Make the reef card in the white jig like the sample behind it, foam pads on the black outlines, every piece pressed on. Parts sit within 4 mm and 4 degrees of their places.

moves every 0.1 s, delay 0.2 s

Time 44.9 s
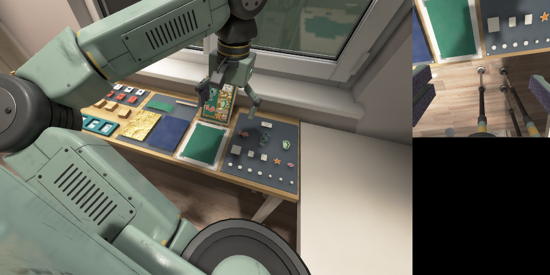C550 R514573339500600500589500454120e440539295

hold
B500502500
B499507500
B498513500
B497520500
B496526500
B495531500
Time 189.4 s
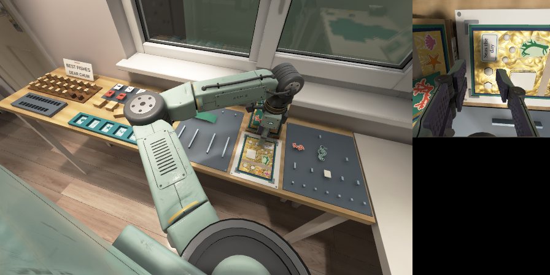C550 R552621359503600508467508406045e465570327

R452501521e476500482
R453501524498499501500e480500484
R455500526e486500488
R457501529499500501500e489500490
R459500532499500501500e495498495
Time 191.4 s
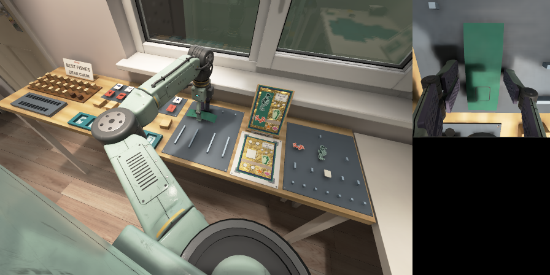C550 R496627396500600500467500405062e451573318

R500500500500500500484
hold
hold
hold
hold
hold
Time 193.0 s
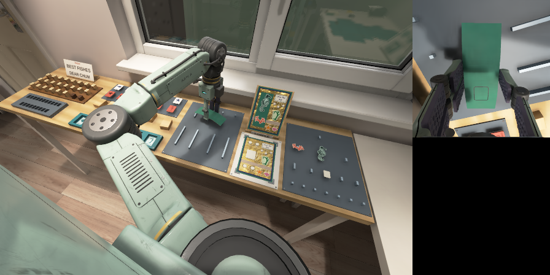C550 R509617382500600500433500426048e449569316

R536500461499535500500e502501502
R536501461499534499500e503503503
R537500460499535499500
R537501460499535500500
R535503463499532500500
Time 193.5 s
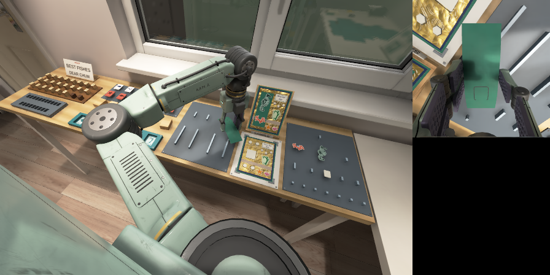C550 R528616361500600500402500481048e450569317

R532507465499530499500e513503510
R526511472500525499500
R519517480500518500500
R512518488499510500500
R505514495499504499500
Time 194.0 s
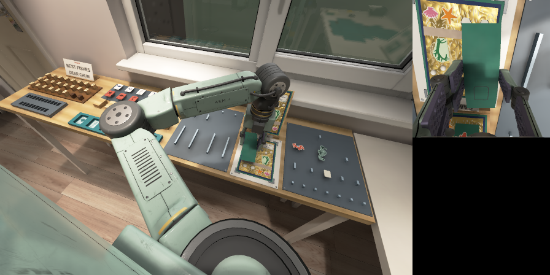C550 R542619346500600501404500527048e455571321

R500507499
R499503500500500500500
hold
hold
hold
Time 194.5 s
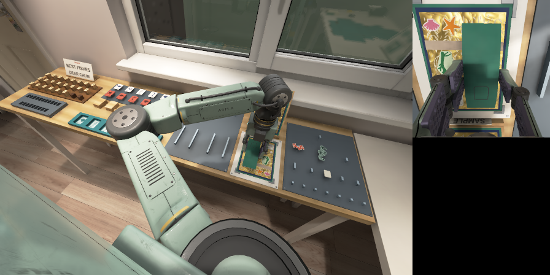C550 R544625344500600500406500533048e457575322

R500503500
R500506500
R500509500
R500509500
R500507500
R500504500500500500505
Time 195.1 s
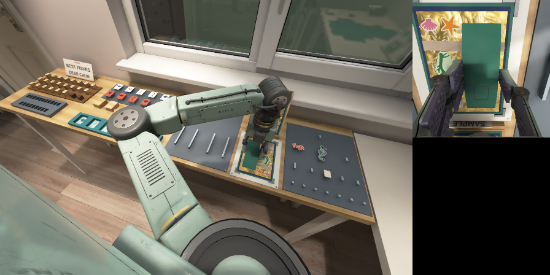C550 R544627344500600500406500533048e457576322

R500502500
hold
hold
hold
R500497500
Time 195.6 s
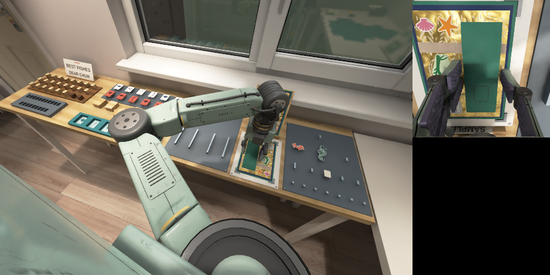C550 R544629344500600500406500533053e457577322

R500494500
R500495500
hold
hold
R497499491500500500467
R494498483
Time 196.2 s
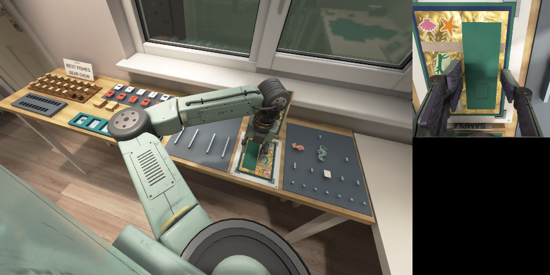C550 R544627344500600500406500533053e457577322

R492499479e489498492
R492500479e490497492
R492501479
R493502480
R496504487
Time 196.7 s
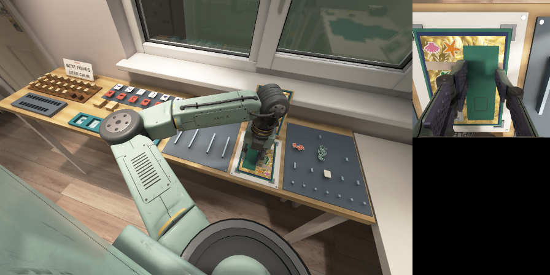C550 R541627335500600500406500533029e452576318

R499504495
R500506500
R500506501
R500505501
hold
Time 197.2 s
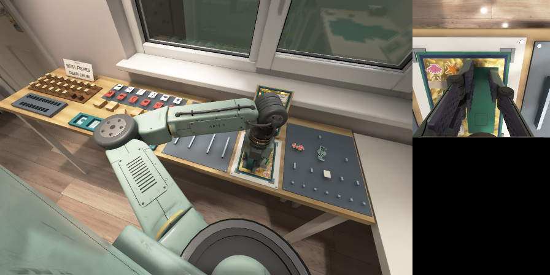C550 R539629331500600500406500533020e450578317

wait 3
R500500500
R501496502
R505495513
R509496525
R511499532e513495511
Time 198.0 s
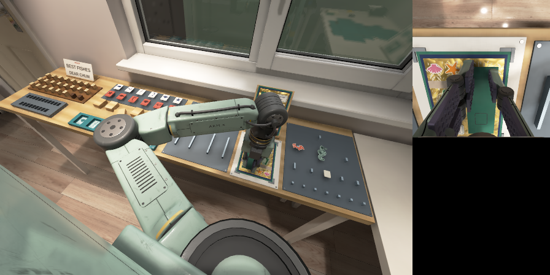C550 R539628331500600500406500533020e451578317

R510501531
R506503519
R503504506
R501505500
R500506500
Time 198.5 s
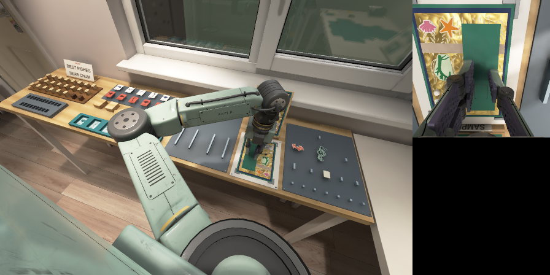C550 R544629344500600499406500533020e457577322

R500506500
hold
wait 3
R500501500
R500497502
R504495513
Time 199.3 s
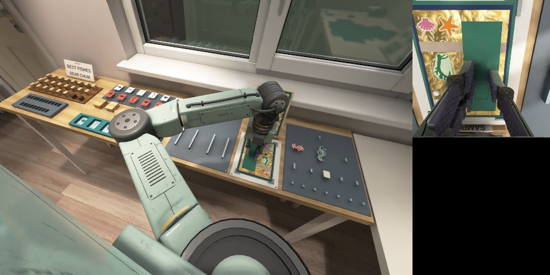C550 R544629344500600500406500533020e457578322

R509495525
R511499531
R511502530e516497510
R507503518
R502504506
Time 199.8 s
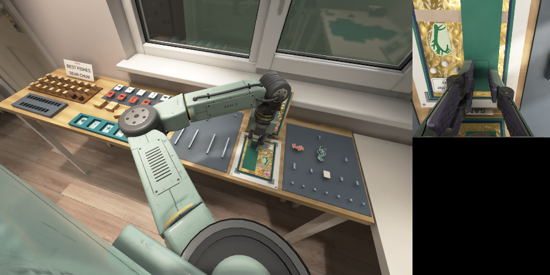C550 R548628356500600499406500533020e463577326

R500506501
R500507500
hold
hold
hold
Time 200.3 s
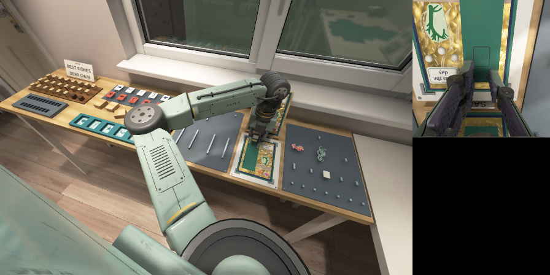C550 R549630358500600500406500533020e464578327

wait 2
R500499500
R501493500500499500500
R505485498501494500500
R510481495501489500518
R519484492500481500500
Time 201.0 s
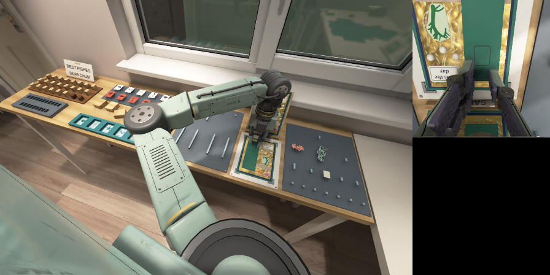C550 R549628357500600499405500532020e464577327

R526489490499473500500
R532493489500467500500
R536496489500464500500e529489512
R538499491500462500500e533487512
R537500494500462500500e534493511
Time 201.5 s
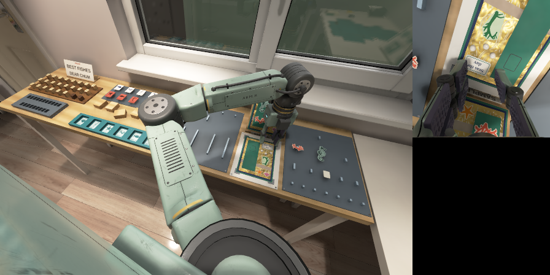C550 R564621352500600500402500481038e476572333

R539500496500462500500e535496510
R537502498500463500500e534497508
R535503499500465500500e531497506
R531504500500469499500
R524508501501477499500
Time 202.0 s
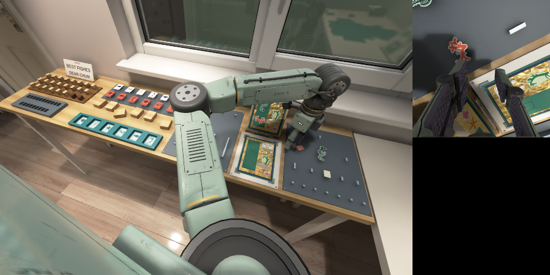C550 R581621351499600500431499428038e491569337

R516511501501484500500
R508512501500492500500
R503512500
R500509500
R499506500
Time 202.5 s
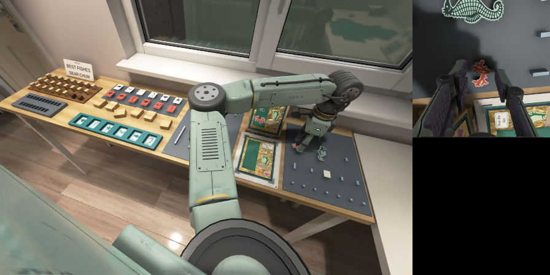C550 R591626351500600500456499410038e502571339

hold
R500501500
hold
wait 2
R500500500500499500489
hold
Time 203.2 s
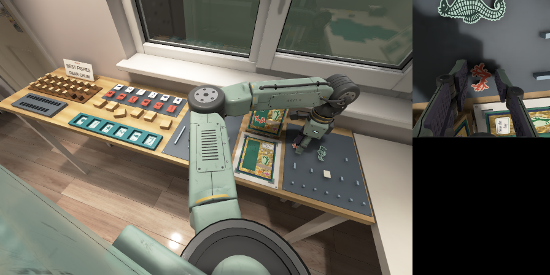C550 R591628351500600500456500410038e501572339

hold
hold
hold
hold
R500498500
R500494500
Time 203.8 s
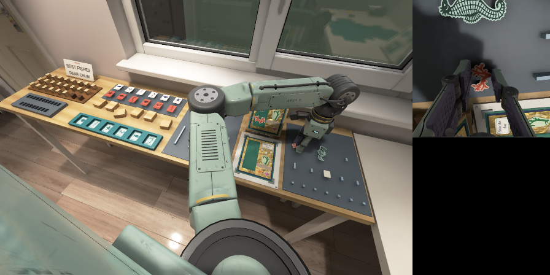C550 R591628351500600500457500410028e501572339

R496489499e494490499
R488485497e487488498
R477486493e478494497
R466489489e467498495
R457493485e456497491
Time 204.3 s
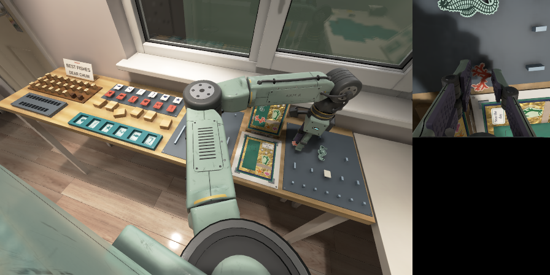C550 R587622350500600500457500410028e499568338

R450496483
R447499482
R445500482
R446503482e447503475
R451505483
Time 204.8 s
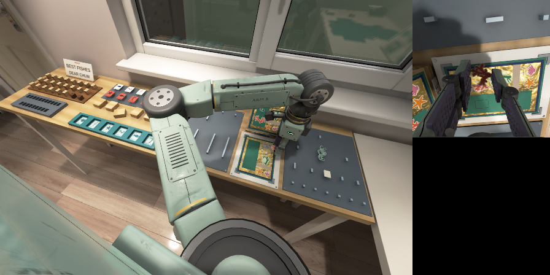C550 R563620342500600500457501410028e476568333

R461509486
R472513490
R484515495
R493514498
R498511499
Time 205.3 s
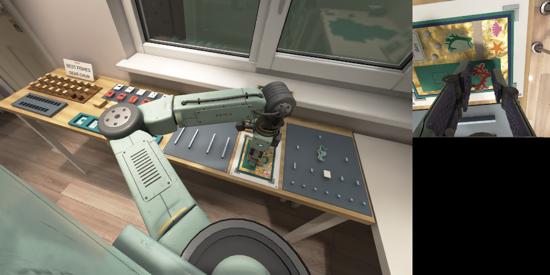C550 R542624334500600500457500410028e454572320

R500507500
R500503500
hold
hold
hold
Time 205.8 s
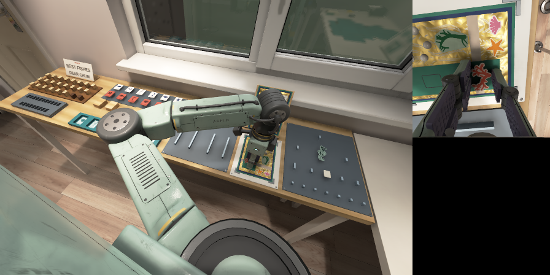C550 R541628334500600500457500410028e453575319

R500500500500500500507
hold
hold
hold
R500499500
R500496500
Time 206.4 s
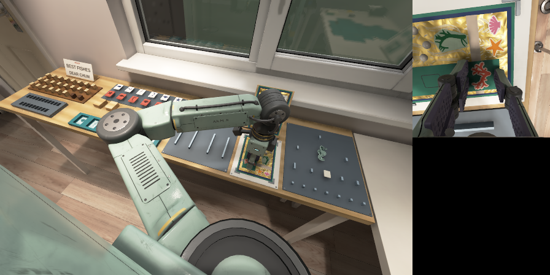C550 R541628334500600500457500410035e453575319

R500496501
hold
R500499500
hold
R500500500
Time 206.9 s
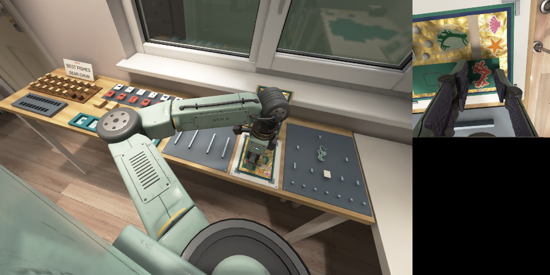C550 R541627334500600500457500410035e453574319

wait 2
R502499506505500498500
R504499511508500496500
R503501509506500497500
R502504504
R500506500
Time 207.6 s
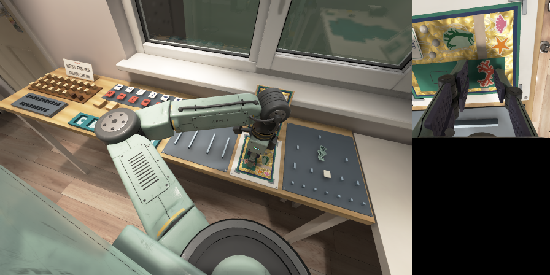C550 R542627337503600507457508410035e452575318

R500506499
hold
R500505500
hold
hold
